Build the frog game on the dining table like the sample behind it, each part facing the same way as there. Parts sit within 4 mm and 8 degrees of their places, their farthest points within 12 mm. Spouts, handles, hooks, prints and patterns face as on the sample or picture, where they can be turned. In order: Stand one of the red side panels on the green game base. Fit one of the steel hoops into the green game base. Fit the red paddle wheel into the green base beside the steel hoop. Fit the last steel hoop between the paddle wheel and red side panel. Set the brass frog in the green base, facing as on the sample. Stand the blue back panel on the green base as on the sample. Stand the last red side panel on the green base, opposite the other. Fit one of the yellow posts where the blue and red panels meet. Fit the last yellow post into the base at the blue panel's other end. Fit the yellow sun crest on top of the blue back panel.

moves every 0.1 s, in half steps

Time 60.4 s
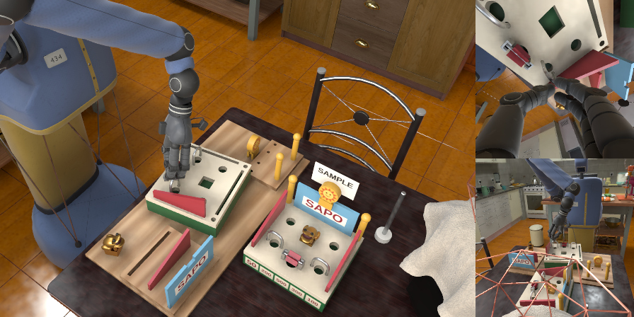C548 R464744454485593467541475412000t500489676i515508678m485510678e400602437

R500498503t500506497i500494498m500495498
Rt500513494i500489495m500490496
R499502504502500501500t500517491i500486493m500486494
R499508504t500513494i500489495m500490496
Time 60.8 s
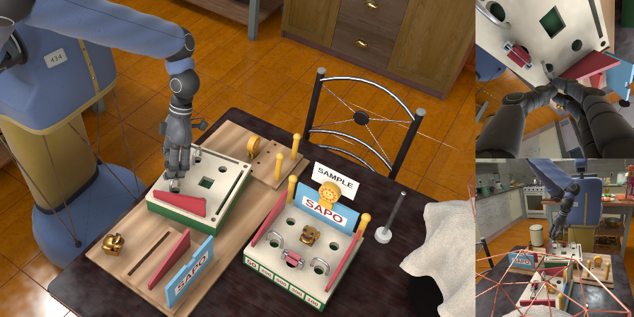C548 R464744455484593468541476412000t500495674i515504677m485505676e400602437

R500512503t500506497i500494497m500495498
R500514503t500503499i500496499m500498500
R497516503t500505498m500497499
R497518503i500495498
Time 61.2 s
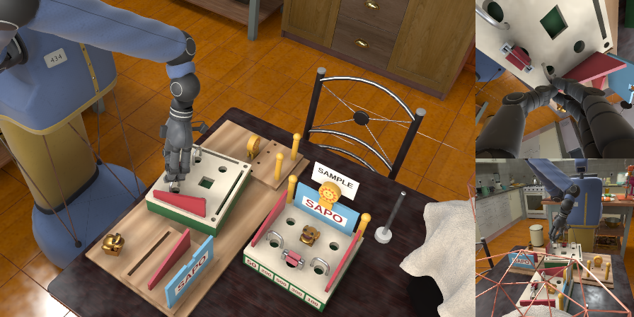C548 R464747455484593468541476412000t500495674i515505677m485506677e402604436

R497520503t500506498m500495498
R499520502t500506497i500494497m500495497
R499518502t500505498i500493497
hold
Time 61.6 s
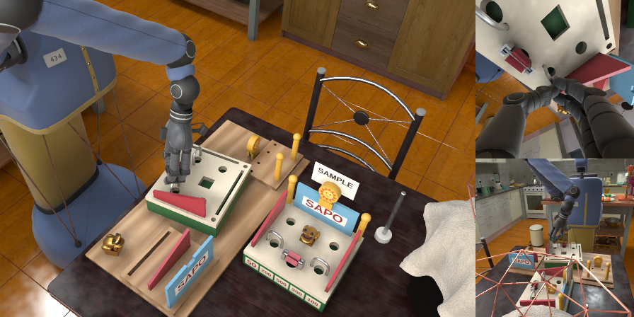C548 R464749455484593467541476412000t500497673i515506677m485507677e403605435

R498512499
R498502499
R497496500
Rt500506498i500492497m500493498
